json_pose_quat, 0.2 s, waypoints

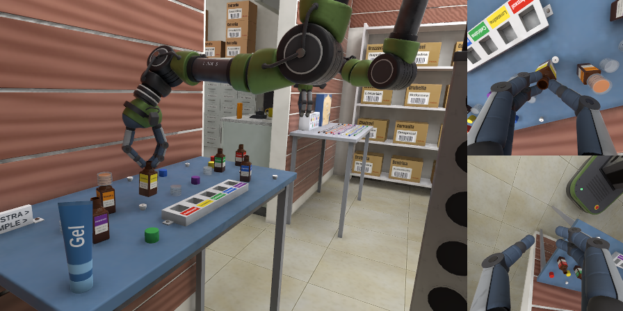R 501 -375 998, -5 5 -100, -70 71 7, 33, tips 0 -25 146, 12 24 146, -12 24 146. L 498 360 905, -2 -7 -100, 31 95 -8, 7, tips 0 12 144, 12 -13 146, -12 -11 146. Base. Camera -155 765 1091, 66 -72 -22, -73 -68 4
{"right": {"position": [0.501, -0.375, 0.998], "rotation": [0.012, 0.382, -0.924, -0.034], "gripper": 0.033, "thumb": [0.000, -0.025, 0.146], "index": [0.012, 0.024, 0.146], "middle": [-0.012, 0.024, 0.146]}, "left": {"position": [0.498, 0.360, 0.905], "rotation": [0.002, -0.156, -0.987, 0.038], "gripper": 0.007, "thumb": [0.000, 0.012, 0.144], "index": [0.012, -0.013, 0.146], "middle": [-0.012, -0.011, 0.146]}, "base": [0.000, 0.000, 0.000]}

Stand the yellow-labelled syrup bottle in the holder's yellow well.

{"right": {"thumb": [0.000, -0.026, 0.146], "index": [0.012, 0.025, 0.147], "middle": [-0.012, 0.025, 0.147]}, "left": {"position": [0.424, 0.301, 0.916], "rotation": [0.002, -0.156, -0.987, 0.040], "gripper": 0.000, "thumb": [0.000, -0.010, 0.133], "index": [0.012, 0.008, 0.136], "middle": [-0.012, 0.007, 0.138]}}
